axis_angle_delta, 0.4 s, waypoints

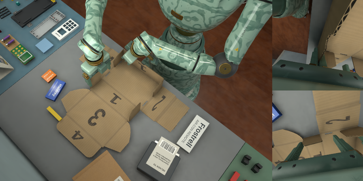R 532 -102 61, 2 1 -100, -100 0 -2, 101. L 373 -79 34, 0 -44 -90, 100 0 0, 3. Base. Camera 791 316 935, -32 -26 -91, -65 76 1

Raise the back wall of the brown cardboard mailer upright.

right position: -3.2 -0.1 1.8; rotation: -0.01 1.00 0.02 0.8; gripper: 10.0
left position: 0.1 0.0 -0.4; rotation: 0.47 0.47 -0.75 0.3; gripper: 0.0
base: 0.0 0.0 0.0
